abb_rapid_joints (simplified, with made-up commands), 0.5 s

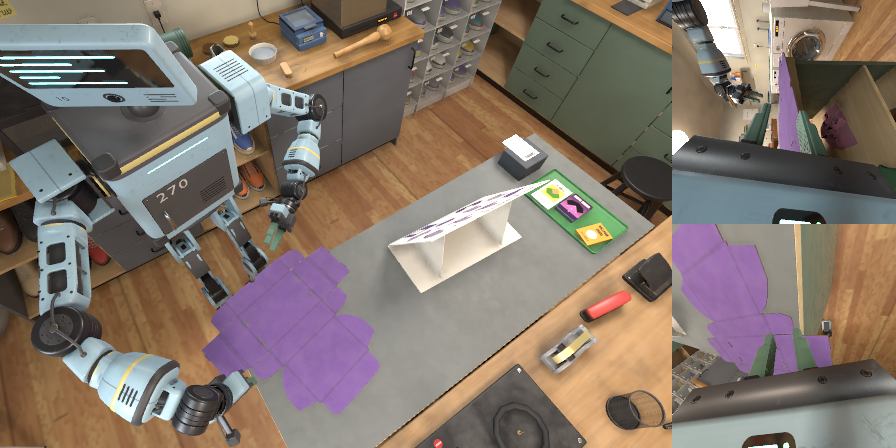R joints 92 33 -89 57 111 -75 23, 585 -220 100, -6 43 -90, -8 -90 -43, 25. L joints 7 57 -51 122 -3 11 -71, 276 98 35, 44 -89 -14, 12 21 -97, 37. Torso joints 502. Base. Camera 854 -182 1114, -38 38 -84, 70 71 1
T_ROB_R: MoveAbsJ [91.5,33.2,-89.3,57.4,111.3,-75.2,23.2], v10, fine, tool0;
T_ROB_R: g_MoveTo 24.9;
T_ROB_L: MoveAbsJ [6.8,56.7,-51.2,122.3,-2.9,10.9,-71.5], v10, fine, tool0;
T_ROB_L: g_MoveTo 37.4;
Set_torso [502.0];
Set_base [0.0,0.0,0.0];

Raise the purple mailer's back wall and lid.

T_ROB_R: MoveAbsJ [87.7,30.5,-85.2,42.2,124.0,-78.7,41.2], v150, fine, tool0;
T_ROB_R: g_MoveTo 13.9;
T_ROB_L: MoveAbsJ [-12.3,31.6,-32.2,112.9,4.0,14.3,-83.3], v300, fine, tool0;
T_ROB_L: g_MoveTo 30.4;
Set_base [-0.1,-0.1,0.0];
